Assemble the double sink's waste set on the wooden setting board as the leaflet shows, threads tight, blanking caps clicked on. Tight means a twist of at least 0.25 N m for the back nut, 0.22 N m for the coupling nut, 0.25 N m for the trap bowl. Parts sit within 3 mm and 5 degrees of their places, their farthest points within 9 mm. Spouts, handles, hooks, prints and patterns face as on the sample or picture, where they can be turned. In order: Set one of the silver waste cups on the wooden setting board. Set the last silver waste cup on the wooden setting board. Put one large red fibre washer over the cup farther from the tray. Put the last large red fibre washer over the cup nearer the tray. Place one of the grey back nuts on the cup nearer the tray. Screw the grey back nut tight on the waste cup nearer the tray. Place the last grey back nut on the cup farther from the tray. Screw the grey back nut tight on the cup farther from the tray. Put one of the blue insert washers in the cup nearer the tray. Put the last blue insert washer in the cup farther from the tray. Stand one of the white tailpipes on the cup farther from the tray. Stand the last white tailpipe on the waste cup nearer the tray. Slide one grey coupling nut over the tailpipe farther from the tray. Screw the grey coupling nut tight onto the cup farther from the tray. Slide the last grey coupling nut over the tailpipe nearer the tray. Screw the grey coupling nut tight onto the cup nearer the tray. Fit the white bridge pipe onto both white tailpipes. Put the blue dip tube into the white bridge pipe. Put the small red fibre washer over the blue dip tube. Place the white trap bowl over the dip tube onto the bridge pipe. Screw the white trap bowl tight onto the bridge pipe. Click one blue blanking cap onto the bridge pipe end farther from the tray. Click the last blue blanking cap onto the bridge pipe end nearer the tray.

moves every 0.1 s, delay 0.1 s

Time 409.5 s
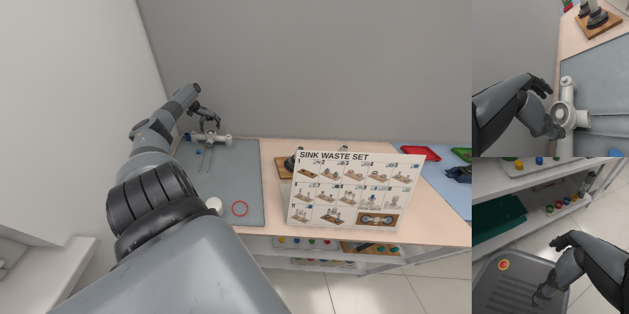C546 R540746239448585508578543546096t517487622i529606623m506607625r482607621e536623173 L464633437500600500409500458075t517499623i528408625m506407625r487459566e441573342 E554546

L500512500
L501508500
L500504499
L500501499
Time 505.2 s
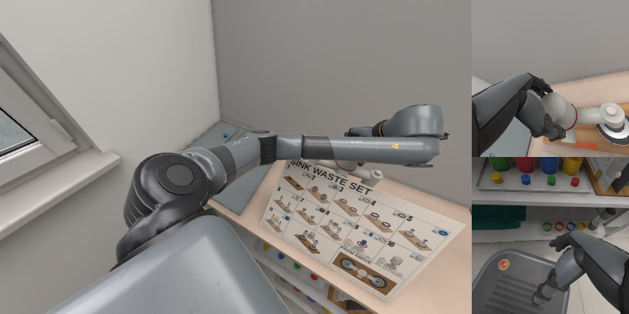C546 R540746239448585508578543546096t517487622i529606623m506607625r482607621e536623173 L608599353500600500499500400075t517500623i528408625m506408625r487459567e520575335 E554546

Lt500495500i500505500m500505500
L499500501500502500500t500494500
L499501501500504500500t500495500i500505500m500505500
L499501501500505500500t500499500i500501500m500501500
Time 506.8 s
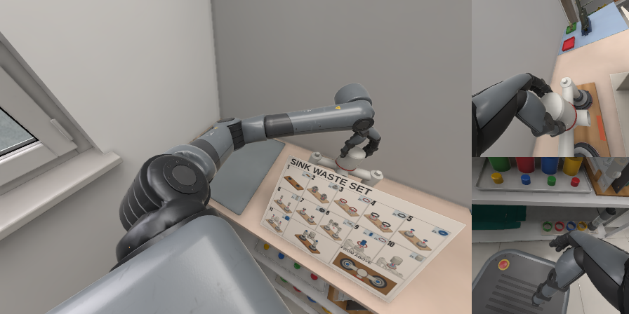C546 R540746239448585508578543546096t517487622i529606623m506607625r482607621e536623173 L608599354500600500400500493062t520492624i527414625m506414625r487459558e497574348 E554546

Lt496492500r500499499
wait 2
L500501501t500483499i500508500m500509499r500500501
L500503501t501467495i499516499m500517497r500500502
L499504501t503452487i498524497m500525494
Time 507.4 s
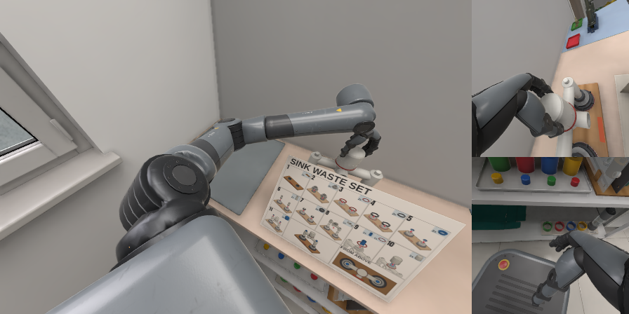C546 R540746239448585508578543546096t517487622i529606623m506607625r482607621e536623173 L608599354500600501401500487061t517492624i527415625m506414625r487458557e497574348 E554546

L499505501t503451486r500499500
L500505501t503451485i498525496m500526493r500500499
L500506501
Lr500500499
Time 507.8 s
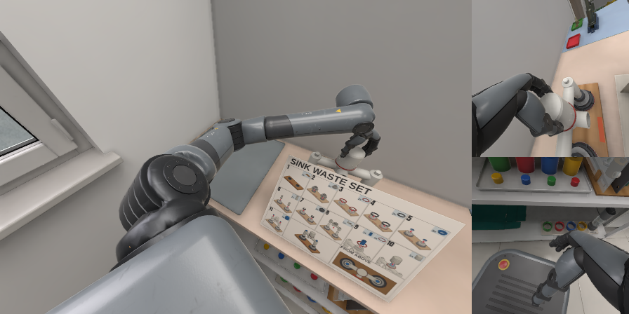C546 R540746240448585509578543546096t517487622i529606623m506607625r482607621e536623174 L608600354500600501401500486059t517490624i527415625m506414625r486457557e497574348 E554546

Lt503453486
Lt503455488i498524497m500525494
L500507502500502501500t503457489i498522497m500524494
L500507502500505501500t502460490i499521497m500522495
L500507502500510501500t502461491i499520497m500521495
L500507502499515501500t500462492i499519498
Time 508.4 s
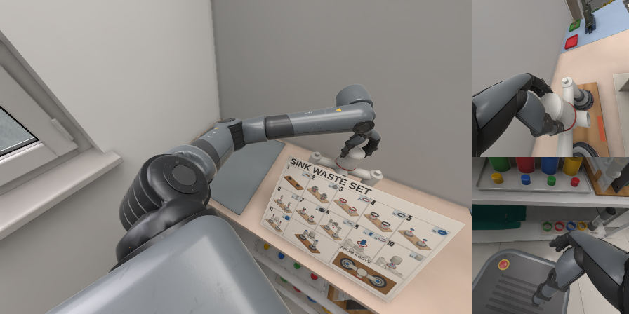C546 R540746240448585509578543546096t517487622i529606623m506607625r482607621e536623174 L608600354500600501400500493060t519491624i527415625m506414624r486457557e498574348 E554546

L500507502499519500500m500520496
L501501501500500500500i499520498
Lt496462491i499520498
hold
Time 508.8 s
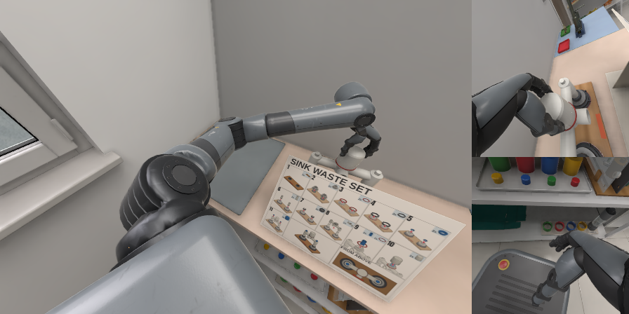C546 R540746239448585509578543546096t517487622i529606623m506607625r482607621e536623173 L608599354499600501400499498060t517491624i527415625m506414625r486457557e498573348 E554546

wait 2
Lt501461491i499520498m500521495
L500503501500503500500t502458490i499521498m500523495
L500504501500506500500t502457489i499522497
L500505501500508500500i499522497
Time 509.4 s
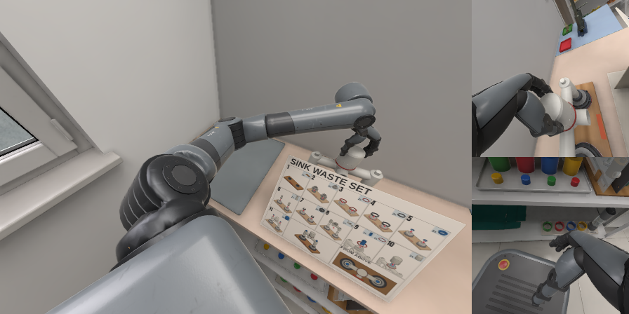C546 R540746239448585509578543546096t517487622i529606623m506607625r482607621e536623173 L608599354499600501400499500060t517491624i527415625m506414625r486457557e498573348 E554546

L500501501500499500500t500457489i499522497
hold
L500501500
hold
